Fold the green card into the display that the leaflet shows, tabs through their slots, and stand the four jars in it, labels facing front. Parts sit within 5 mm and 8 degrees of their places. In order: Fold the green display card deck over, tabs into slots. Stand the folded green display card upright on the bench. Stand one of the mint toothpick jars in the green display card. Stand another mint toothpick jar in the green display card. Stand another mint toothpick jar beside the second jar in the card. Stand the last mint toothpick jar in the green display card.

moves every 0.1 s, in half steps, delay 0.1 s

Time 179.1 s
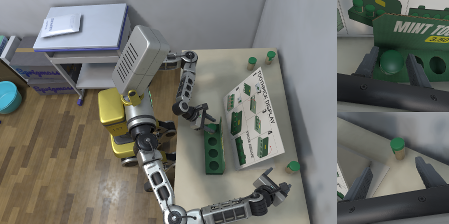C562 R593759304563556554564500423079e487730265 L527769371572567483477500403051e502735451

R574538537 L498448564498518498500e482468593
R560530530500498496500 L513456583498524496521
R535516518 L518460593498526494500
R512504507 L518460593498528494504
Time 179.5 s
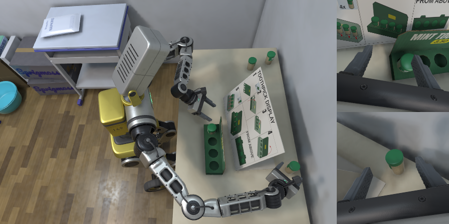C562 R606765310563554556566500425079e499736274 L529758388570565471462500407072e494729475

R500500498 L518460591498528496500
L520460591498528496503
L520462593496528496500e394478595
L518462593496528496500
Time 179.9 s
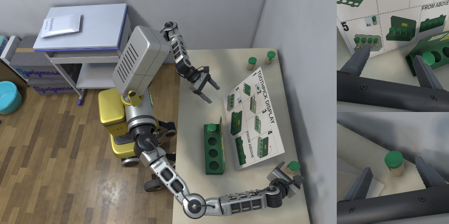C562 R606766310563554555566500425079e499736274 L532750407565562456444500417079e473726499

L518460593496528496500
L518460591496526496500
L517462585496524496500
L513468573498522496500
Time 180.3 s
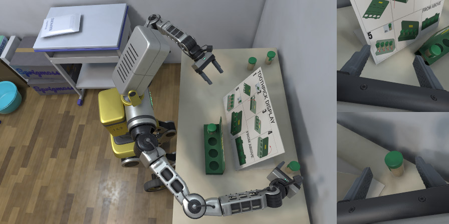C562 R606765310563554555566500425079e499736274 L536741427557559442429499430079e455724509

L507482543498514496500
L501494512500506498500
hold
L500500498
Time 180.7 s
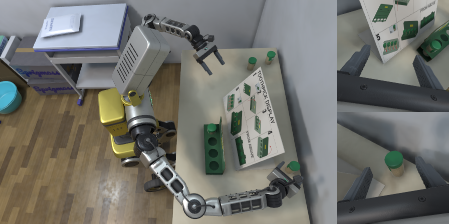C562 R606766310563554555566500425079e499736274 L537739433554557438425500434079e452725510

R502502502500500500497
R515516511
R529532524500500500492
R536542532
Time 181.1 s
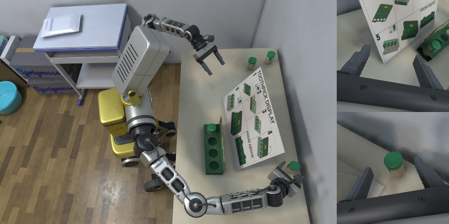C562 R609769313563554555566500425068e502737277 L537739433554557438425500434079e452725510

R538544532500500500492
R534536530
R527526524
R513514511
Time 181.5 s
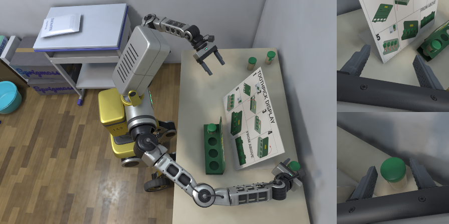C562 R616777319563554556566500425060e509741285 L537739433554557438425500434079e452725510

R504504502
hold
R500500500500500500460
R500500500500500500460
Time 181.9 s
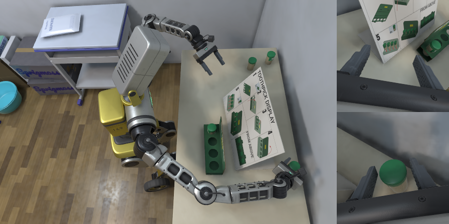C562 R616777319563554555566500425049e510742286 L537739432554557438425500434079e452725510

R500500500500500500460
R500500500500500500490
R500500500500500500490
R500500500500500500490
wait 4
R494474494
R487450487
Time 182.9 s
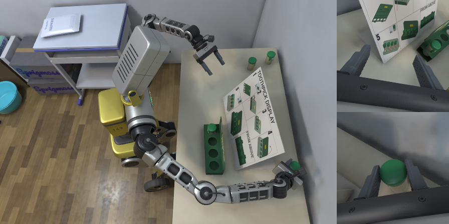C562 R616777319563554555566500425044e509741285 L537739432554557438425500434079e452725510

R468440474500498500500
R451450459500496502500
R437462446500494500500
R431474444500494500500
